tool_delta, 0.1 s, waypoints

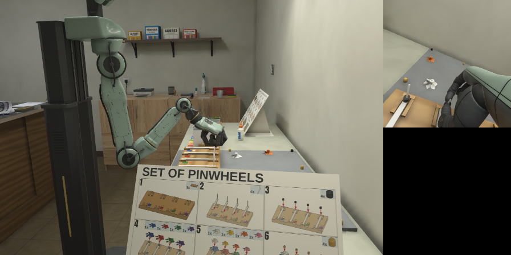R 106 419 1410, 11 98 19, 96 -6 -26, 1, tips 23 41 128, 25 68 130, 8 54 75, -14 52 68. Base. Camera 498, -1 22 98, 100 2 0

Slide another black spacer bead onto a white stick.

R498499509500500500499t502508496i500493497m500500501r500500500 B500500500
